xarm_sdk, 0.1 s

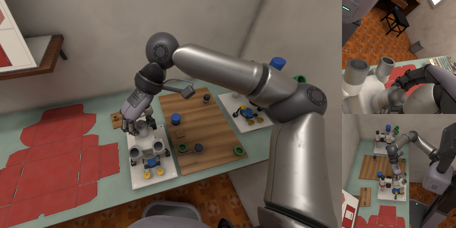R 321 104 250, 3 2 -100, -74 67 -1, 27, tips 14 19 104, 20 59 105, 5 58 105, -9 36 47. Base. Camera 124 5 589, 59 5 -81, 8 -100 0
arm.set_servo_cartesian([321.1, 104.3, 250.2, -179.6, 1.8, -132.4])
arm.set_gripper_position(288)
arm.move_thumb(13.6, 18.7, 104.2)
arm.move_index(19.8, 58.9, 105.0)
arm.move_middle(4.7, 58.1, 104.9)
arm.move_ring(-8.6, 36.4, 46.8)
base.move(0.0, 0.0, 0.0)

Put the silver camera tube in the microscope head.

arm.set_servo_cartesian([321.0, 104.4, 249.8, -179.6, 1.8, -132.4])
arm.set_gripper_position(168)
arm.move_thumb(13.6, 22.7, 103.7)
arm.move_index(19.8, 56.9, 105.5)
arm.move_middle(4.7, 55.7, 104.4)
arm.move_ring(-8.6, 36.5, 46.9)
